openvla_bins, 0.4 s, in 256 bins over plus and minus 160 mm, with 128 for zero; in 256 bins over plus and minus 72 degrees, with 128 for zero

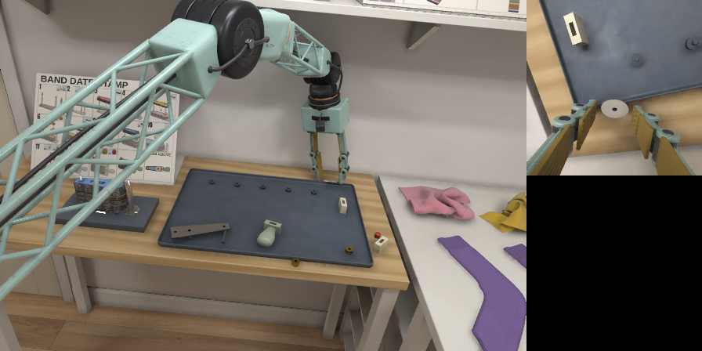R 213 -6 1219, 16 84 52, -88 -12 47, 60. Base. Camera 644, 8 -85 -52

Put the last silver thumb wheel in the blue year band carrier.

128 129 129 128 128 127 88 128 128 128
